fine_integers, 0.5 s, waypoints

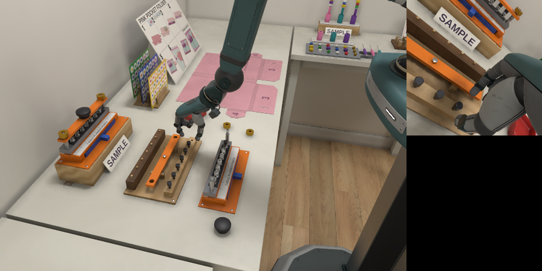R 572 -147 874, -1 0 -100, 95 -31 -1, 22, tips 16 21 124, 15 72 125, 6 43 74. Base. Camera 469 657 1486, 6 -79 -60, -100 -8 0
57199,-14735,87426,-25314,-18471,75,2194,1553,2087,12415,1519,7248,12548,633,4313,7374,0,0,0

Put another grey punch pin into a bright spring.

57420,-14624,86823,-25368,-18481,42,1789,1553,2487,12415,1519,6748,12548,630,4324,7397,50,0,-2
